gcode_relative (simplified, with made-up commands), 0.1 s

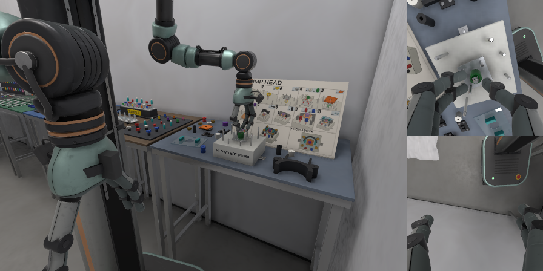R 182 -290 137, 0 0 -100, 0 100 0, 126, tips 0 -75 146, 12 74 147, -12 74 147. L 295 314 115, 0 0 -100, -57 -82 0, 21, tips 0 19 145, 12 -21 146, -12 -18 147. Base. Camera 392 -471 374, -28 89 -35, 95 30 -2

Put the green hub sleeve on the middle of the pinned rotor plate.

T2 G91 G1 X11.0 Y2.0 Z10.7 A0.0 B0.0 C3.4 S29.3
